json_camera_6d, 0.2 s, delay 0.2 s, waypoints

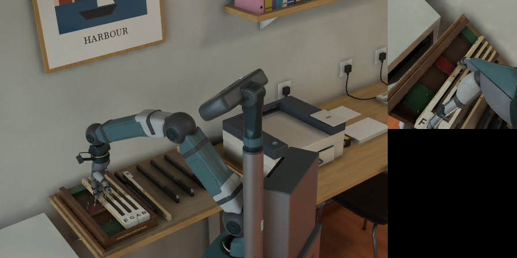R -313 241 2011, 37 92 -10, -38 25 89, 96, tips 21 -33 109, 25 131 107, 2 132 108. Base. Camera 1233, -5 -88 -47
{"arm": {"position": [-0.313, 0.241, 2.011], "rotation": [-0.847, 0.291, -0.445, -0.383, 0.245, 0.890], "gripper": 0.096, "thumb": [0.021, -0.033, 0.109], "index": [0.025, 0.131, 0.107], "middle": [0.002, 0.132, 0.108]}, "base": [0.000, 0.000, 0.000]}

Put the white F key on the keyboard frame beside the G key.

{"arm": {"position": [-0.313, 0.241, 2.011], "rotation": [-0.847, 0.294, -0.444, -0.384, 0.240, 0.892], "gripper": 0.054, "thumb": [0.074, 0.082, 0.089], "index": [0.034, 0.146, 0.093], "middle": [0.005, 0.155, 0.100]}, "base": [0.000, 0.000, -0.001]}
